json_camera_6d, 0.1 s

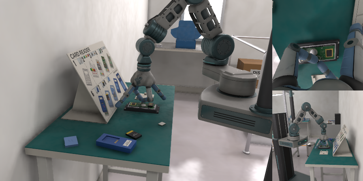R 26 61 1108, -4 95 31, -49 -30 82, 4, tips 0 -11 128, 121 0 141, 0 12 128, -121 0 141. Base. Camera 429, 3 -95 -32
{"arm": {"position": [0.026, 0.061, 1.108], "rotation": [-0.872, 0.117, -0.475, -0.487, -0.295, 0.822], "gripper": 0.004, "thumb": [0.000, -0.011, 0.128], "index": [0.121, 0.000, 0.141], "middle": [0.000, 0.012, 0.128], "ring": [-0.121, 0.000, 0.141]}, "base": [0.000, 0.000, 0.000]}

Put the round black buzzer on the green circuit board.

{"arm": {"position": [0.025, 0.062, 1.107], "rotation": [-0.821, 0.145, -0.552, -0.569, -0.281, 0.773], "gripper": 0.002, "thumb": [0.000, -0.010, 0.127], "index": [0.121, 0.000, 0.141], "middle": [0.000, 0.011, 0.127], "ring": [-0.122, 0.000, 0.140]}, "base": [0.000, 0.000, 0.000]}
